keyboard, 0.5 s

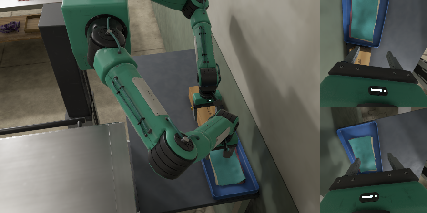R 227 1076 688, 2 100 0, -98 2 -18, 84. L 197 1076 887, 6 99 -13, -98 3 -17, 84. Base. Camera 2126, 0 75 66, 100 0 0

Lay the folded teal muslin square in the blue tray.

R> a57 r19 w27 j1 z21 L> a66 r18 w40 i3 j2 z21
